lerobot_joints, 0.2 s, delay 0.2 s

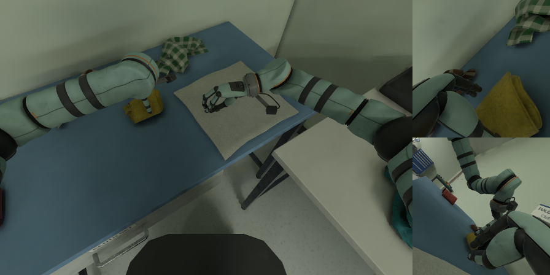R joints 67 42 -60 76 -52 65 75, 518 -10 866, -11 60 -79, -13 78 61, 3, tips 13 31 104, 17 46 106, 3 48 105. L joints 67 48 -55 106 82 -135 151, 560 201 856, 4 3 -100, -74 -67 -5, 81, tips 12 10 103, 18 -88 105, 3 -89 105. Torso joints 189. Base. Head 0 48. Camera 170 0 1291, 51 0 -86, 0 -100 0
{"right_j1.pos": 66.7, "right_j2.pos": 42.4, "right_j3.pos": -59.7, "right_j4.pos": 76.0, "right_j5.pos": -52.1, "right_j6.pos": 64.6, "right_j7.pos": 74.8, "right_grip.pos": 4, "right_thumb_x.pos": 12.9, "right_thumb_y.pos": 30.7, "right_thumb_z.pos": 104.3, "right_index_x.pos": 17.4, "right_index_y.pos": 45.6, "right_index_z.pos": 106.4, "right_middle_x.pos": 3.0, "right_middle_y.pos": 48.0, "right_middle_z.pos": 105.5, "left_j1.pos": 66.6, "left_j2.pos": 47.6, "left_j3.pos": -55.0, "left_j4.pos": 105.9, "left_j5.pos": 82.3, "left_j6.pos": -134.8, "left_j7.pos": 150.7, "left_grip.pos": 100, "left_thumb_x.pos": 12.4, "left_thumb_y.pos": 10.4, "left_thumb_z.pos": 103.3, "left_index_x.pos": 18.2, "left_index_y.pos": -87.8, "left_index_z.pos": 104.7, "left_middle_x.pos": 3.3, "left_middle_y.pos": -89.4, "left_middle_z.pos": 105.4, "t1.pos": 189.3, "forward.pos": 0.0, "left.pos": 0.0, "turn_left.pos": 0.0, "pan.pos": 0.0, "tilt.pos": 48.1}

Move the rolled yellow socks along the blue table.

{"right_j1.pos": 66.7, "right_j2.pos": 42.4, "right_j3.pos": -59.7, "right_j4.pos": 75.9, "right_j5.pos": -52.0, "right_j6.pos": 64.6, "right_j7.pos": 74.8, "right_grip.pos": 5, "right_thumb_x.pos": 13.1, "right_thumb_y.pos": 30.8, "right_thumb_z.pos": 104.4, "right_index_x.pos": 17.5, "right_index_y.pos": 49.6, "right_index_z.pos": 106.3, "right_middle_x.pos": 2.1, "right_middle_y.pos": 47.7, "right_middle_z.pos": 105.7, "left_j1.pos": 64.6, "left_j2.pos": 46.5, "left_j3.pos": -55.9, "left_j4.pos": 104.5, "left_j5.pos": 77.7, "left_j6.pos": -131.4, "left_j7.pos": 148.8, "left_grip.pos": 100, "left_thumb_x.pos": 12.5, "left_thumb_y.pos": 9.6, "left_thumb_z.pos": 103.4, "left_index_x.pos": 18.2, "left_index_y.pos": -89.6, "left_index_z.pos": 104.0, "left_middle_x.pos": 3.4, "left_middle_y.pos": -88.8, "left_middle_z.pos": 105.3, "t1.pos": 189.3, "forward.pos": 0.0, "left.pos": -0.1, "turn_left.pos": 0.0, "pan.pos": -0.1, "tilt.pos": 48.1}
